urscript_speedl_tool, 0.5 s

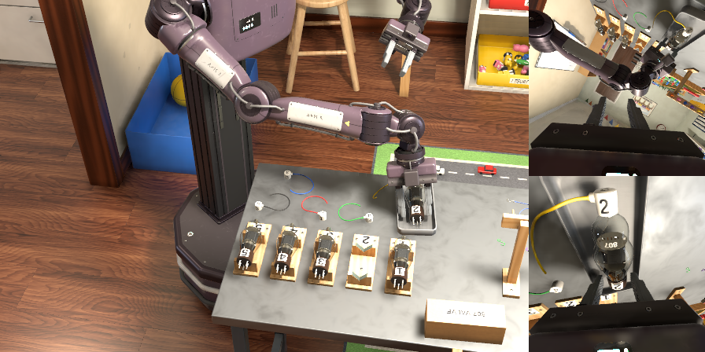R 283 1350 1307, 11 90 -41, 98 -17 -11, 49. L 249 1111 1554, -36 13 -92, 87 42 -28, 38. Camera 1383, -4 68 73, 100 5 0

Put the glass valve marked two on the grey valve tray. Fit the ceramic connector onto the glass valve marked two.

speedl(in_tool([-0.029, 0.014, -0.151, 0.00, 0.00, 0.00]), a=5) # right
rq_move(142) # right
speedl(in_tool([0.000, 0.000, 0.000, 0.00, 0.00, 0.00]), a=5) # left
rq_move(167) # left
